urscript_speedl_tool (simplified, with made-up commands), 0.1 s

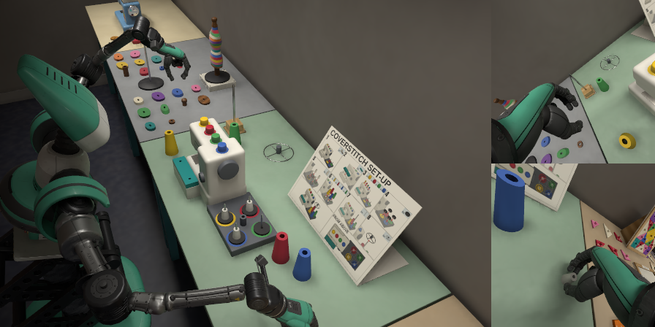R 125 979 527, 1 100 0, 100 -1 4, 24, tips 15 27 124, 24 66 126, 6 66 125, -10 41 66, -21 40 59. L -261 693 1374, -1 100 0, -91 -1 -41, 29, tips 15 -25 124, 23 -68 125, 7 -68 125, -10 -40 66, -21 -39 60. Base. Camera 1008, 0 63 77, 100 0 0

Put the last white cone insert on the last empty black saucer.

right: speedl(in_tool([0.000, 0.000, 0.000, 0.00, 0.00, 0.00]), a=5)
right: rq_move(210)
right: set_thumb([0.001, 0.020, 0.001])
right: set_index([0.000, -0.019, 0.000])
right: set_middle([0.000, -0.016, 0.000])
right: set_ring([0.000, 0.000, 0.000])
right: set_little([0.000, 0.000, 0.000])
left: speedl(in_tool([0.000, 0.000, 0.000, 0.00, 0.00, 0.00]), a=5)
left: rq_move(179)
left: set_thumb([0.000, 0.000, 0.000])
left: set_index([0.000, 0.000, 0.000])
left: set_middle([0.000, 0.000, 0.000])
left: set_ring([0.000, 0.000, 0.000])
left: set_little([0.000, 0.000, 0.000])
set_base([0.000, 0.000, 0.00])
